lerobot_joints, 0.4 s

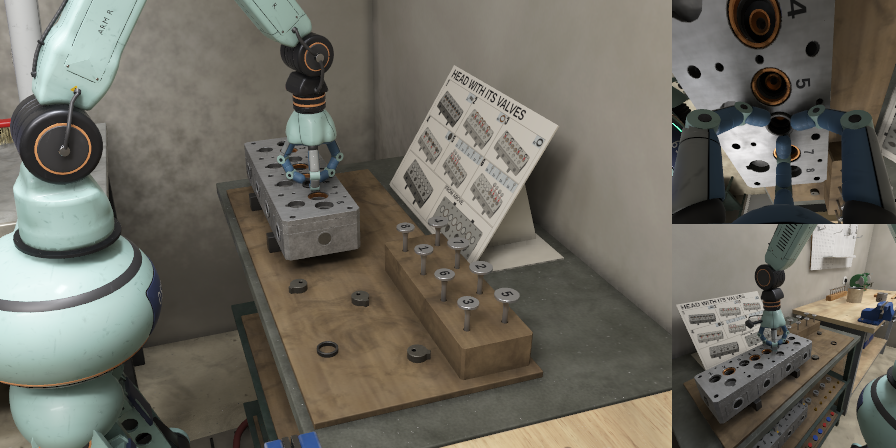R joints -14 21 117 -2 37 54, 411 105 124, -1 0 -100, 78 -63 -1, 26, tips 0 -25 133, 15 8 131, -19 10 133. Torso joints 313. Base. Camera 147 -1128 681, 21 86 -45, 97 -26 -4
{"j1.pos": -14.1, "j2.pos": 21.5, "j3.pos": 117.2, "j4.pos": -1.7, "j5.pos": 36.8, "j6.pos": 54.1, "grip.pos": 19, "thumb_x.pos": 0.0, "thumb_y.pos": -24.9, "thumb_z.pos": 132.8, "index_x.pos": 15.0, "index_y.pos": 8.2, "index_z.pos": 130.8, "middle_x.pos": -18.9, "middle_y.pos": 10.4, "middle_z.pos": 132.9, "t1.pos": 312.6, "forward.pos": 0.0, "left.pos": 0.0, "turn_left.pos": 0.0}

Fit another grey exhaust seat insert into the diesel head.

{"j1.pos": -14.1, "j2.pos": 21.3, "j3.pos": 117.3, "j4.pos": -1.8, "j5.pos": 36.9, "j6.pos": 54.1, "grip.pos": 20, "thumb_x.pos": 0.0, "thumb_y.pos": -27.0, "thumb_z.pos": 132.9, "index_x.pos": 17.0, "index_y.pos": 9.2, "index_z.pos": 130.9, "middle_x.pos": -20.9, "middle_y.pos": 11.3, "middle_z.pos": 133.0, "t1.pos": 312.6, "forward.pos": -0.2, "left.pos": 0.0, "turn_left.pos": 0.0}
